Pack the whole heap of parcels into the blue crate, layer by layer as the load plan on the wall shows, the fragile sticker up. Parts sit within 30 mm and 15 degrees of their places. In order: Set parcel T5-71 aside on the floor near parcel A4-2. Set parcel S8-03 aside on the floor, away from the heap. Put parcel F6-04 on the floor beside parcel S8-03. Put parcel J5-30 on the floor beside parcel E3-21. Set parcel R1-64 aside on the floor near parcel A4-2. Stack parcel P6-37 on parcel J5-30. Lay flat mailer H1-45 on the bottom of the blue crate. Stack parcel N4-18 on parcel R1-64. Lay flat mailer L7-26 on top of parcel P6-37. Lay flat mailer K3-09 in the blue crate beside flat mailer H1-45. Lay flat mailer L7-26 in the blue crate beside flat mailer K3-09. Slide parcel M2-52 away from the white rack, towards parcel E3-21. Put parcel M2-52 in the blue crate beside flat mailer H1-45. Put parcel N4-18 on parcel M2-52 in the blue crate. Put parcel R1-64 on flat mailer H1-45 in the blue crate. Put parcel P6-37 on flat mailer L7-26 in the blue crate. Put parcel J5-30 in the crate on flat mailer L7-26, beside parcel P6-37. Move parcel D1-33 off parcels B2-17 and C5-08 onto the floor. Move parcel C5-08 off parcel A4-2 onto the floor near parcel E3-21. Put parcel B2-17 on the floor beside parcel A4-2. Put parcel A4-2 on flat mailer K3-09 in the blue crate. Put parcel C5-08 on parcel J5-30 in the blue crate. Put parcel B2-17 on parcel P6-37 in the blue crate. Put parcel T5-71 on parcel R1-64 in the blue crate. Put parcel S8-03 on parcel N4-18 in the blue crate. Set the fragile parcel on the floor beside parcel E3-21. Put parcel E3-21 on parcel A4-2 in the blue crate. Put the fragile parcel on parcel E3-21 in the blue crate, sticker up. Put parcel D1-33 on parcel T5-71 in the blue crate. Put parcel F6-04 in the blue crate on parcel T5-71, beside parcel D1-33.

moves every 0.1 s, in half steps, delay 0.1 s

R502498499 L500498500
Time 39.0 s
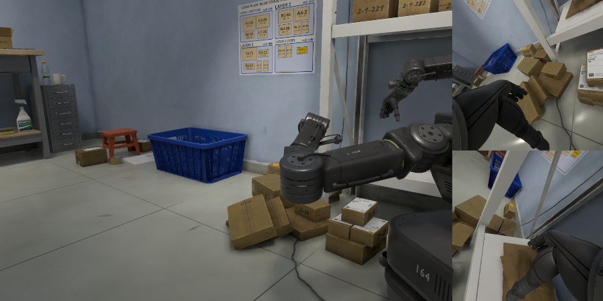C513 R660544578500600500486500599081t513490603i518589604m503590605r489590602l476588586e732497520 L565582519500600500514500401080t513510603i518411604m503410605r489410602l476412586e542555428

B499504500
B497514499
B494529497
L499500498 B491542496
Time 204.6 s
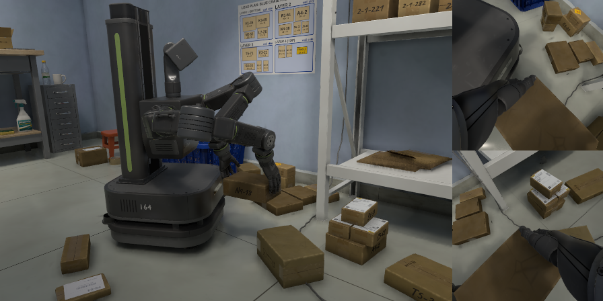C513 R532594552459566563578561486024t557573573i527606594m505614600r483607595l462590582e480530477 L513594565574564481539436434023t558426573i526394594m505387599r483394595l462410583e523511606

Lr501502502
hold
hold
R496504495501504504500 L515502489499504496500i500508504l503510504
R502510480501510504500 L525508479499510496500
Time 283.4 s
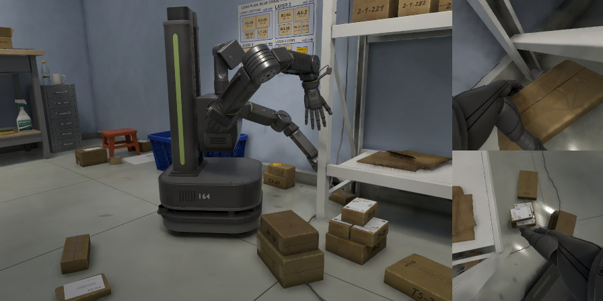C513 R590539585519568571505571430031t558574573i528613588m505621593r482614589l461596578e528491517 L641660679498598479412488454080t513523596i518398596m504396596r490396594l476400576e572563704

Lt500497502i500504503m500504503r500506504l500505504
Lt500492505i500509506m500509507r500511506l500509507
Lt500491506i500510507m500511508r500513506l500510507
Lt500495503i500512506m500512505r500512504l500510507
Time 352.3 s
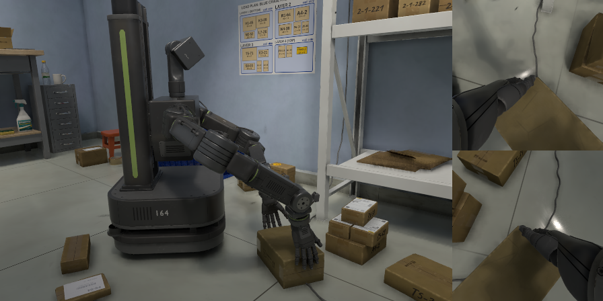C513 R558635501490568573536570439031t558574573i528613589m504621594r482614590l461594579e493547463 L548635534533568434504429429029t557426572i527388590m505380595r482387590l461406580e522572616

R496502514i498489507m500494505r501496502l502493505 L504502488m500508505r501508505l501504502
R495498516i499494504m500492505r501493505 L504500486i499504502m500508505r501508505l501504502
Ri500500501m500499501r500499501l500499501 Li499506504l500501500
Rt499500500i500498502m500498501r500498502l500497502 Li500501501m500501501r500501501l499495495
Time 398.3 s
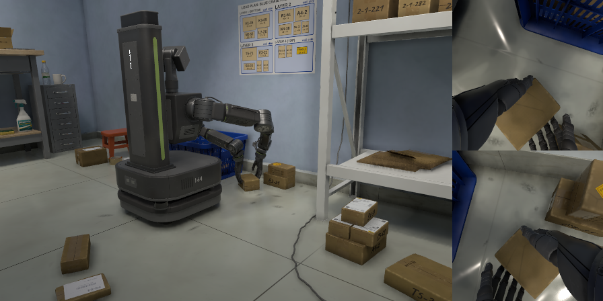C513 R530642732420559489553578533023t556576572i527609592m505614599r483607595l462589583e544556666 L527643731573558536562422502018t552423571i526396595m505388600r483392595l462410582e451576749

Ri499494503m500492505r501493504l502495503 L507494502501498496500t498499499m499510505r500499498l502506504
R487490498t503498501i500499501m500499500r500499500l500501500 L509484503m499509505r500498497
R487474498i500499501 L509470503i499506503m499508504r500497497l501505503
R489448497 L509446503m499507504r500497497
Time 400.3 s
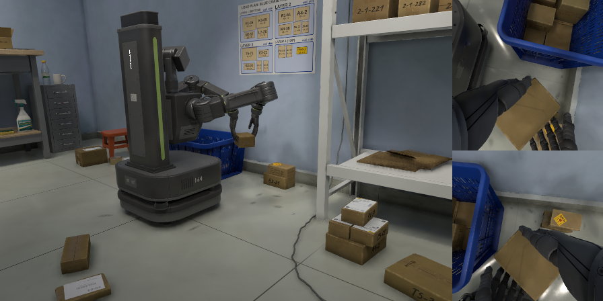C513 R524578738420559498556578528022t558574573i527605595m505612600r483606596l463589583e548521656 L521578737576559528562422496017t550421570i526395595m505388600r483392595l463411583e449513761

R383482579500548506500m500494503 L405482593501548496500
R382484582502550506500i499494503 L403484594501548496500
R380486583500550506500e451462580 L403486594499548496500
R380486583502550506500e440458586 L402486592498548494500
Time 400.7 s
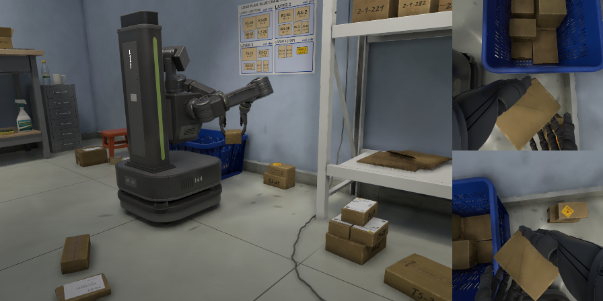C513 R509575750422559517562578513022t558574573i526604595m505612600r483605596l463589583e544516665 L505575751580559508559422481017t550421570i526396595m505388600r483392595l463411583e427510774

R381486584502550506500l501497502e431458589 L402486592498548494500m499509505
R381486586502550506500i499495504e421460590 L402486592500550494500r499498498
R381486586502550506500 L404486591500550494500
R381486586504550505500 L404486591498550494500
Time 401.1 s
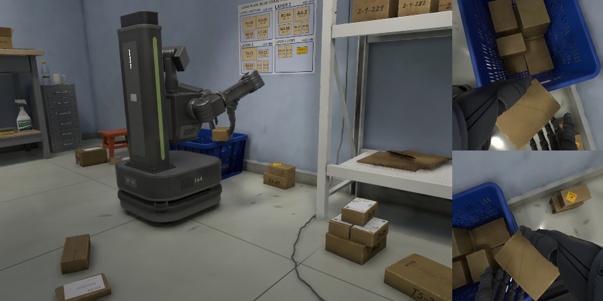C513 R493573764429560537563578496022t558574573i526605595m505612600r483605596l462589583e534509678 L490573765580559487552422466017t550421570i526395595m505388600r483392595l463411583e401514782

R381486586504550505500l501497501 L403486589499548496500r500498498
R383488586504550505500e395492584 L405486587499548496500e380542483
R386488583504548505500i499494503m500495503r502494503e405516581 L410486583499546496500
R403488570504540505500e426532567 L426488567498540494500
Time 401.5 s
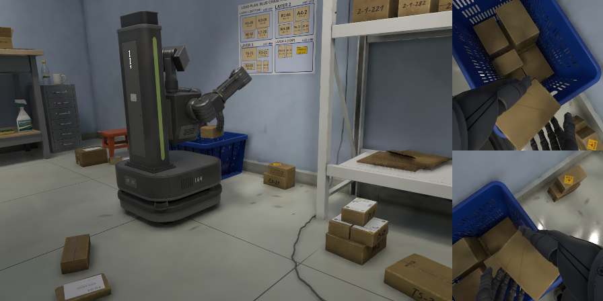C513 R477572777440560554560578480022t558574573i526605595m505612600r483605596l462589583e519504691 L474572779574559467542422454017t550421570i526396595m505388600r483392595l463412583e379521781

R424490555506532504500i499495502e448538551 L445492550496530495500
R449492536l501497502e469532534 L467494528497520497500i499507504
Lr500498497
hold
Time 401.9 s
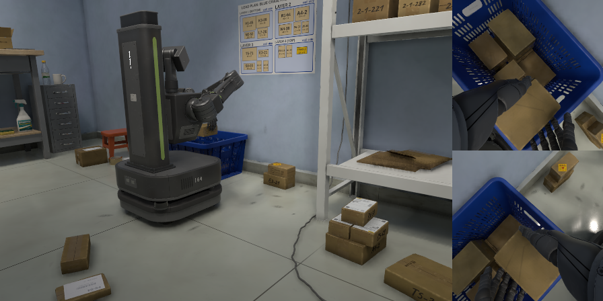C513 R467571785450560563556578471022t558574573i526605595m505612600r483606595l462589583e509508700 L465570787568559456534421448017t550421570i526396595m505388600r483392595l463412583e369525779

hold
Rr501494504
hold
Ri500495503m501495503l501497502
R493510504503502503500e502516506 L508512491
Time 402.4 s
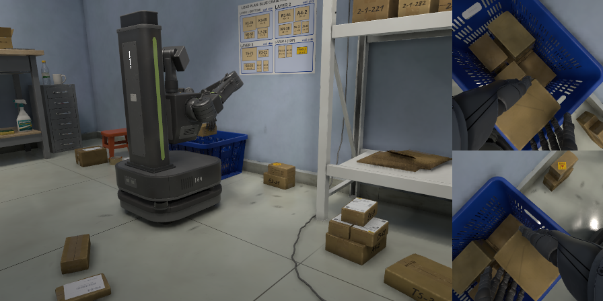C513 R466570785450559563556578471022t558574573i526605594m505612600r483606596l462589583e508509700 L464570788567559455534422448017t550421570i526396595m505388600r483392595l463412583e368525779

R494526506e508534510 L508528491
R494550506i499494503e515556514 L506552492r500498498
R494570506r501493504e520578516 L506572492
R493590504e523600518 L506590492m499508504
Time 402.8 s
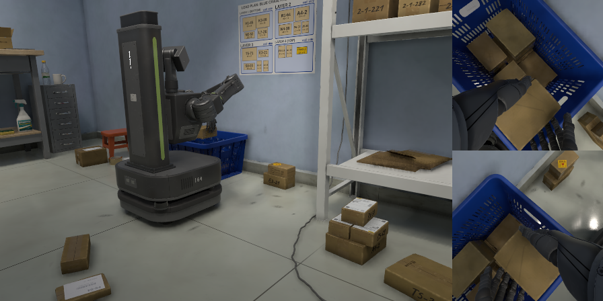C513 R466575786451560563556578470022t558574573i526605594m505612600r483606596l463589583e509512701 L464575788567559455534422448017t550421570i526396595m505388601r483392596l463412583e369526779

R493606504e522618516 L506606492
R493616504m500494504e519636513 L505616490
R493622504r501492503e513644506 L505622490i498506503r499498497e514520510
R493624504i499494504e504650501 L505624490e524536515
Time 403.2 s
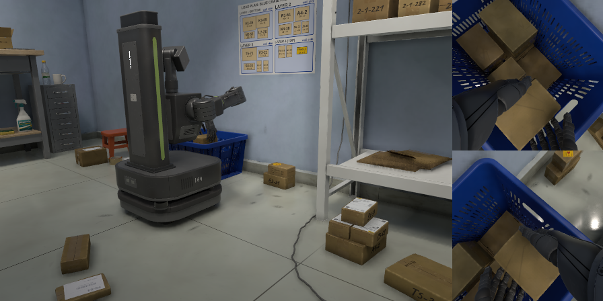C513 R466591786450560563556578470022t558574573i526605594m505612600r483606596l463589583e513528704 L464591788567559455533422448016t550421570i526396595m505388600r483393596l463412583e370530780

R491624505e494650494 L505626490497500497500l501504502e529540516
R491624503r501493504e484646489 L506624492r500498497e535544516
R491620503e475636483 L507620489m500508504e539542514
R491606503e472618480 L505606490i499507504e538538513
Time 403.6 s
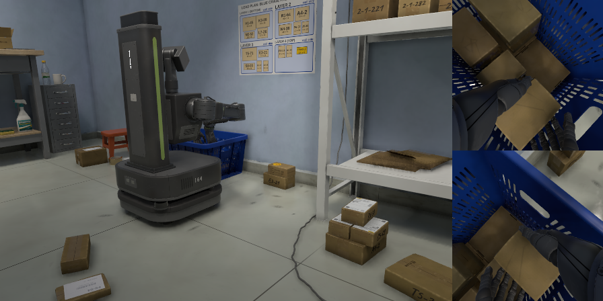C513 R466610786450560563556578470022t558574573i526604595m505612601r483605595l463589583e513550703 L464610788567559455533422448017t550421570i526395595m505388600r483392595l463412583e374535782

R492590503m500495503e471598482 L507590489
R492572503i500495503e474572486 L508570491
R492560503 L508558491r500497497l501503502
R491546505 L506548492i499506503r500497497
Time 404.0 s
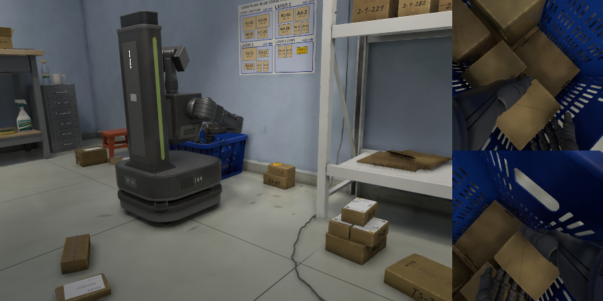C513 R466624786451560563556578470022t558574573i526605595m505612601r483605595l463589583e510565701 L464624788567559455533422448017t550421570i526396595m505388600r483392595l463412583e379540783

R491538505m500495502r501494504 L506540492m499507504r500498497
R493526504 L506526492l501504502
Ri499495502 L508514491m499508504r499497497
hold
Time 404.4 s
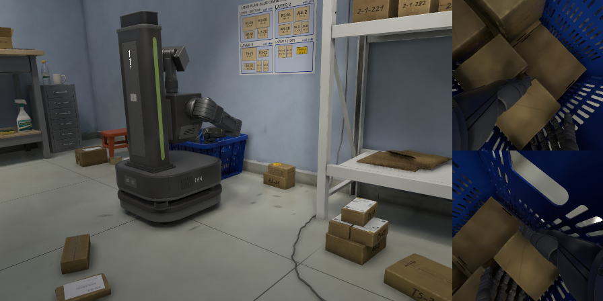C513 R466630786451559564555578470021t558574573i526604595m505611600r483605596l463589583e507569700 L464630788567559455533421448017t550421570i526396595m505388600r483392595l463412583e381543784

Ri499496502 L508500491
Lm499507504r500497497
Lr500497497
Ri500499501m500498501r501496503l500499501 Lr499495495l501503502
Ri500501500m500501500r500499501l499501500 Lt501501501i499504502m499505503l500502501
R493496504r500498502 L506498494t504502502i500499500m499499500l499498499
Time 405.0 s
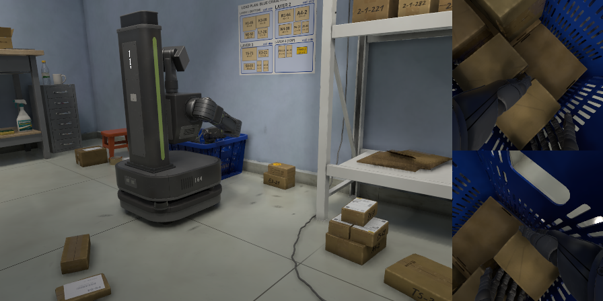C513 R466631786451559564555578470022t558574573i526605595m505612600r483606596l462589583e507570700 L464631788567559455533422448017t550421570i526396595m505388600r483391595l463412583e381543784

R494496502i501503498m500504497r500502499l499503498 L504498494t507504502i501494496m500494496r500496496l499495496
R498498501m500503498r500500499 L501498497r500497497
R499498498i501506495m500507494r500505496l499505496 Lt504503501i501493495m500493494r500494495l498494495
R503498497m500505496r499505496 L498496501i501494496r500496496
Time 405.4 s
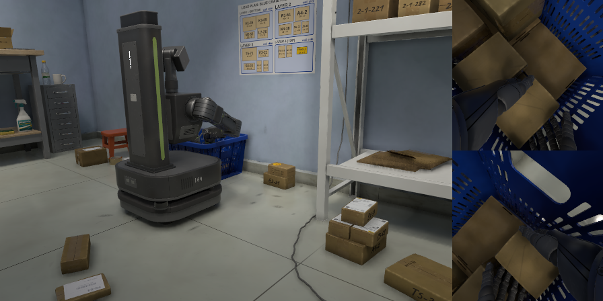C513 R466630786450559564555578471026t558574573i527608593m505616597r483609594l461593581e507570700 L464631787568558454533421448025t556425572i527391591m505383597r482389593l462407580e382543784

R503492497r499505496l500502498 L498490501i500497498m500497498r499495495l499498498
R503484497 L498482501i500501500r500500499l500500501
R502462499 L498462501
R500440500 L500442500
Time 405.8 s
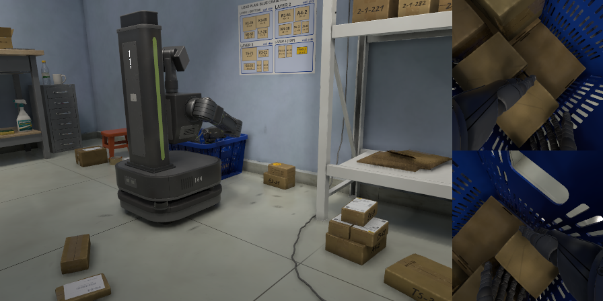C513 R466630786450558564554579471031t558574573i527613589m505621593r482614589l461596578e508570700 L464630788568557454532420449031t558426573i527386588m505378593r482384588l460403577e381543784

R500420500 L500422500
R499410498 L500410500
R500402500 L500400500
R500396500e513470506 L499394498e470464491
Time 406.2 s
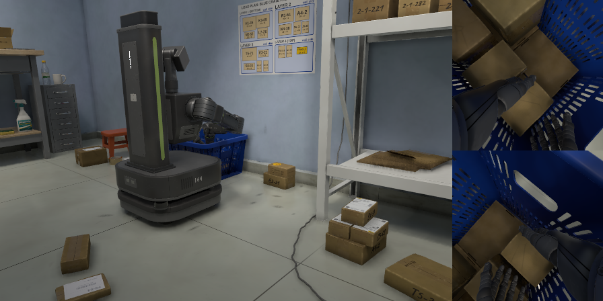C513 R466620786450558565554579471031t558574573i527613589m505621593r482615589l461596578e511565700 L464620788568557454532421449031t558426573i527387588m505378593r482386589l460403578e377540783

R500386500e521426512 L499386498e470462491
R499376498e523398513 L501376497e473462490
R505374490502498499500e532382506 L504374488501500497500e477466489
R511380475502496499500e539384491 L511378475501498497500
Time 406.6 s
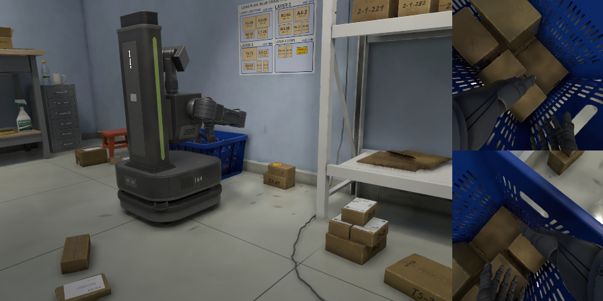C513 R466603786450558565554579471031t558574573i527613589m505621593r482615589l461596578e514555701 L464603788568557454533421449031t558426573i527387588m505378593r482386589l460404578e372534781

R525402447505492496500e557406470 L524402446504494494500
R538428420507488496500 L537428416506488494500
R551454394510484492500 L550454390509486490500
R559470379513482494500 L555470374509482490500
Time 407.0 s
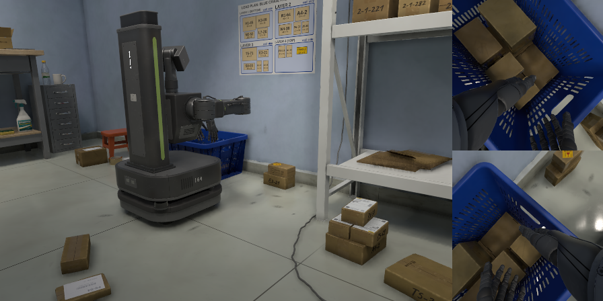C513 R469587780449557565556579475031t558574573i527613589m505621593r482615589l461596578e522539698 L467587782570557458532421448031t558426573i527387588m505378593r482386589l460404578e370529780

R562478370512480492500 L558476366511482488500
R565482366513480494500 L561480361511480488500e604464520
R566484364513478494500 L563482361511480488500e630460517
R566484364513478494500 L563482361511480488500e655458509
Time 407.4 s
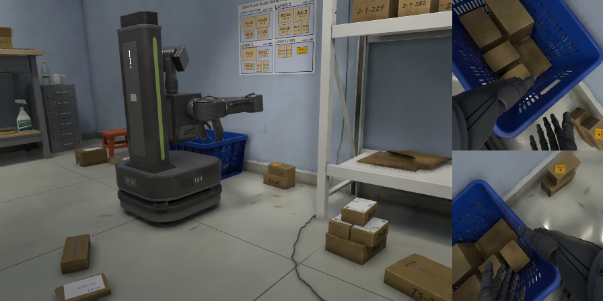C513 R478582761445555563561578486031t558574573i527613589m505621594r482615589l461596578e537536683 L476583763577556468534423446031t558426573i527387588m505378593r482386589l460404578e380525783

R563486367513478494500 L562484363509480490500
R560486372513480494500 L559482368509482490500e682456477
R550488392511484494500 L549486389508484491500e661450465
R538492418507488496500 L536488414506488494500e628446455
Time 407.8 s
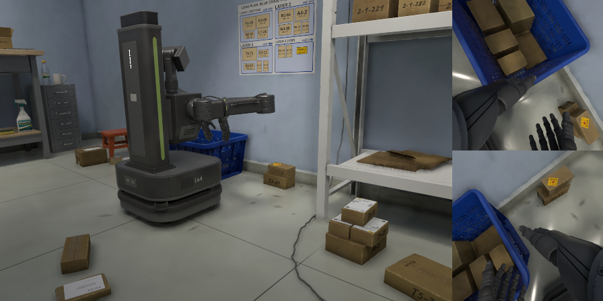C513 R488580741441552561565576498031t558574573i527613589m505621593r482615589l461596578e549536660 L486580742582553480536424445031t558426573i527387588m505378593r482386589l460404578e405519783

R523494450505492496500 L522494446e581458464
R512498473
hold
R501500496500498500500
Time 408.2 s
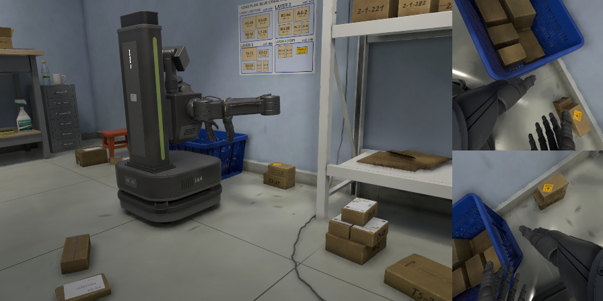C513 R493579730439551560566575504031t558574573i527613589m505621593r482615589l461596578e552536647 L490579731585552486536425445031t558426573i527387588m505378593r482386589l460404578e422512777

hold
hold
hold
B499497499
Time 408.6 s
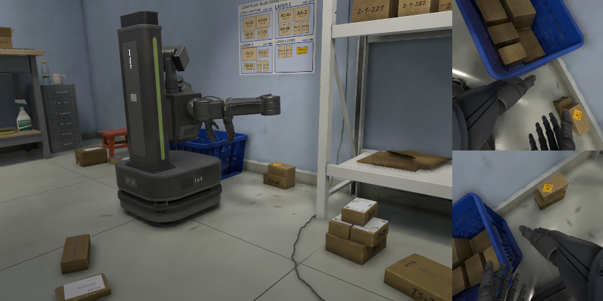C513 R493579730438551559566575505031t558574573i527613589m505621593r482615589l461596578e552536646 L491579731585552486536425445031t558426573i527387588m505378593r482386589l460404578e422511777

B498492498
L499498498502500499500 B497484496
B495476495
B494468493
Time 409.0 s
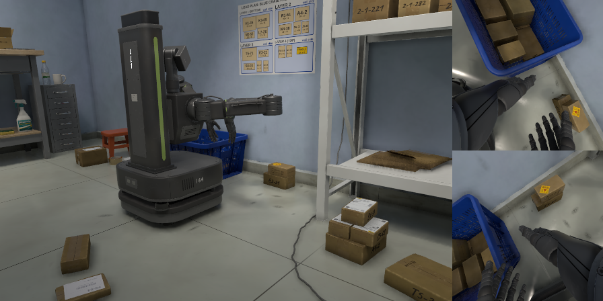C513 R496579726439551560566575504031t558574573i527613589m505621593r482615589l461596578e553536643 L494579727585551485536425445031t558426573i527387588m505378593r482386589l460404578e425511774

B492461491
B491455489
B489449488
B488444487
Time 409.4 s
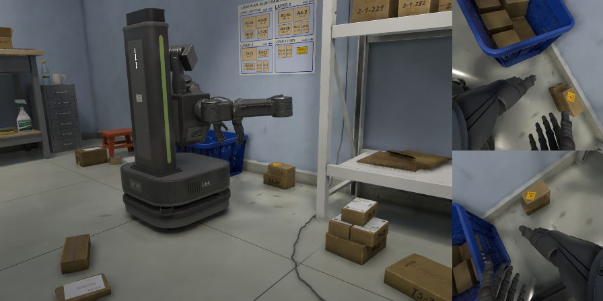C513 R508579710440551561566575502031t558574573i527613589m505621593r482615589l461596578e562536626 L505579711584551483534425443031t558426573i527387588m505378593r482386589l460404578e437511761

B487439486
B486435485
B485432484
L500498500 B485429483
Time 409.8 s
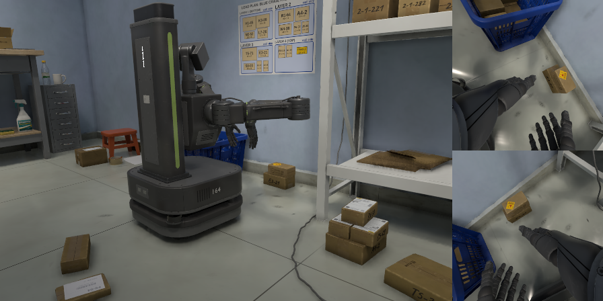C513 R525579684443551564566575500031t558574573i527613589m505621593r482615589l461596578e575536600 L523579686583551480532425442031t558426573i527387588m505378593r482386589l460404578e455511740

B485428483
B485427483
B484427483
B484428483
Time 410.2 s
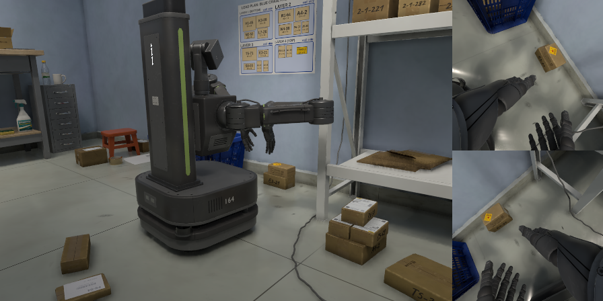C513 R544579654446551567566575496031t558574573i527613589m505621593r482615589l461596578e590536567 L541579655582551475529425440031t558426573i527387588m505378593r482386589l460404578e477511713

B485429483
B486432484
B486435484
B487439486
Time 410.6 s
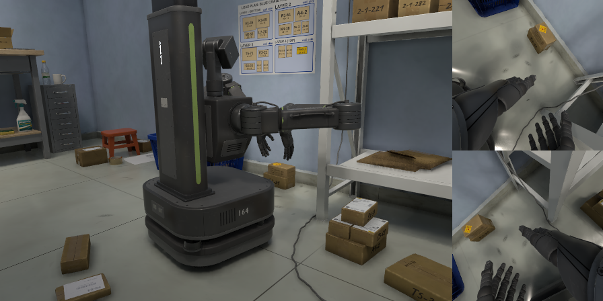C513 R560579624449551569566575493031t558574573i527613589m505621593r482615589l461596578e602536534 L558579625581551472526425439031t558426573i527387588m505378593r482386589l460404578e497511685

B488444487
B489450488
B490455489
B492461491
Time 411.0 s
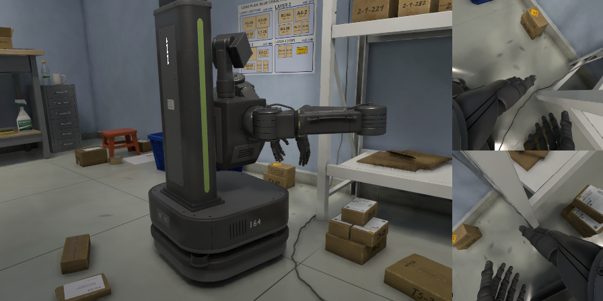C513 R572579599452551571566575491031t558574573i527613589m505621593r482615589l461596578e611536508 L570579601580551468524425438031t558426573i527387588m505378593r482386589l460404578e511511662

B494468493
B495476494
B497484496
B498491498
